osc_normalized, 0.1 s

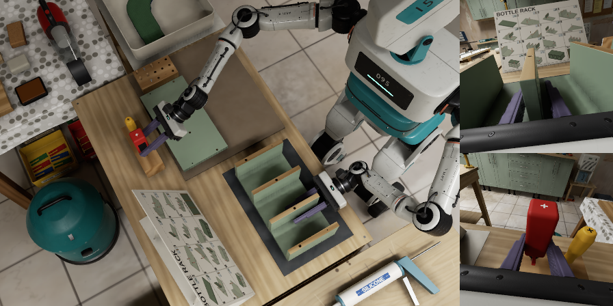R 777 -424 137, 85 -18 -50, -21 -98 0, 42. L 541 64 45, 96 -21 -18, -21 -98 0, 40. Base. Camera 937 314 1628, -22 -32 -92, -75 66 -5

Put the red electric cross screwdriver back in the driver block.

[0.000, 0.000, 0.000, 0.000, 0.000, 0.000, -0.06, 0.000, 0.000, 0.000, 0.000, 0.000, 0.000, 0.38, 0.000, 0.000, 0.000]
